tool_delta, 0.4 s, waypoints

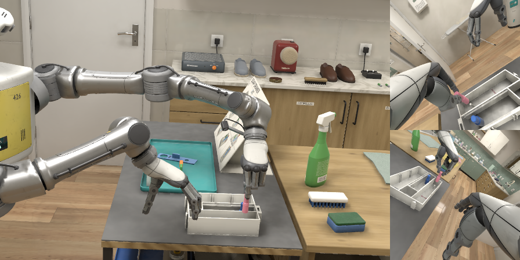R -24 626 1167, 2 100 0, 100 -2 -4, 104, tips 9 -10 133, 25 112 135, 7 113 135, -11 113 131. L 185 634 1304, 0 100 -5, -3 5 100, 0, tips 17 -38 133, 18 -61 135, 7 -49 68, -11 -47 60. Base. Camera 760, 2 33 94, 100 -6 0

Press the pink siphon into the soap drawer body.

R501500500500500500500t500500500i500500500r500500500 L498501504500499500499t505461478i508540476m500500500r500500500
